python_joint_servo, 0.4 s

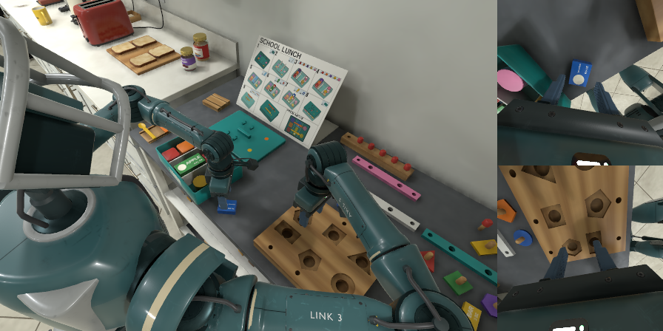R joints 104 70 -97 120 -82 93 155, 380 -297 129, 0 1 -100, -96 27 0, 49. L joints 91 8 -94 104 90 -87 -150, 351 -45 67, 0 1 -100, -91 -42 0, 55. Torso joints 376. Base. Camera -7 -372 730, 56 37 -74, 52 -85 -3
right.servo_j([1.822, 1.223, -1.700, 2.089, -1.436, 1.615, 2.712])
right.gripper.move(0.049)
left.servo_j([1.580, 0.143, -1.632, 1.810, 1.566, -1.518, -2.614])
left.gripper.move(0.055)
torso.move(0.376)
base.move(0.000, 0.000, 0.000)

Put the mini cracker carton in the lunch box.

right.servo_j([1.822, 1.223, -1.700, 2.088, -1.436, 1.614, 2.711])
left.servo_j([1.562, 0.145, -1.647, 1.811, 1.543, -1.502, -2.602])
left.gripper.move(0.058)
